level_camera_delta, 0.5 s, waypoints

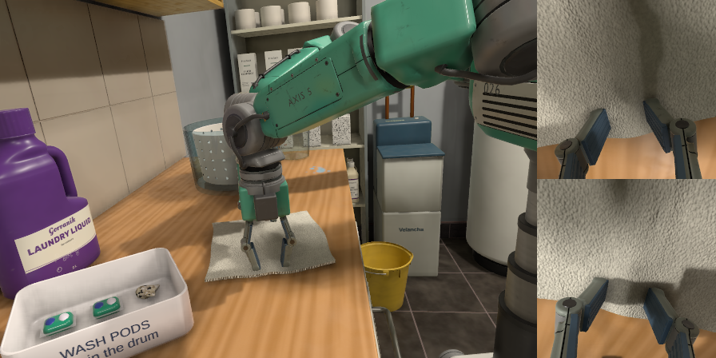R -44 300 696, 0 100 0, -99 0 -10, 37. L -26 299 520, 0 100 0, 100 0 10, 34. Base. Camera 1215, -3 30 95, 100 10 0

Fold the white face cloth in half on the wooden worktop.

R496501499500500500490 L496501500499500500475 B500500500
